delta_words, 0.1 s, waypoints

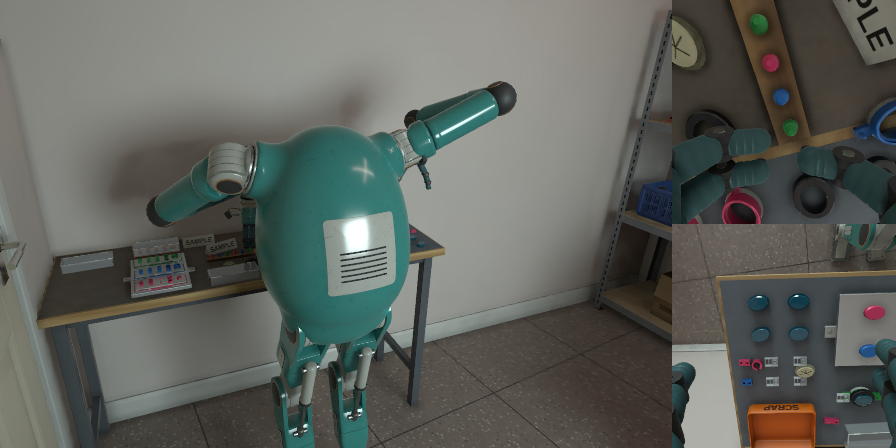R 267 501 1578, 1 100 1, -92 1 -40, 126, tips 0 -75 146, 12 74 147, -12 74 147. L -283 685 1480, -1 100 0, -5 0 100, 17, tips 0 17 129, 12 -17 130, -12 -17 131. Base. Camera 722, 1 38 93, 100 -1 0

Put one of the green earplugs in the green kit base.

R down 1 tipaway 0i500500500m500500500 L left 1 down 3 away 1 open 1t500501499i500500500m500499499 B500500500
